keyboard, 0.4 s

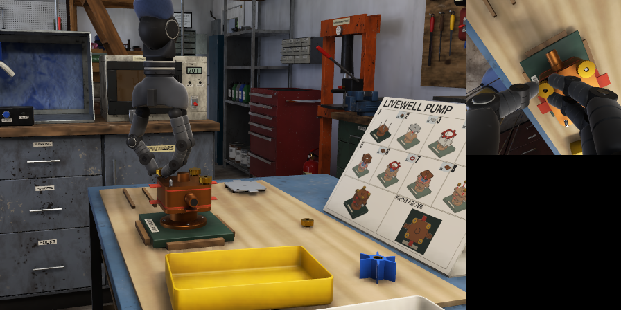R -141 196 1059, 0 100 0, 97 0 -24, 12, tips 0 -18 176, 15 16 177, -15 17 178. Base. Camera 331, 0 16 99, 100 -1 0

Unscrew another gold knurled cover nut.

> s1 q41 x11
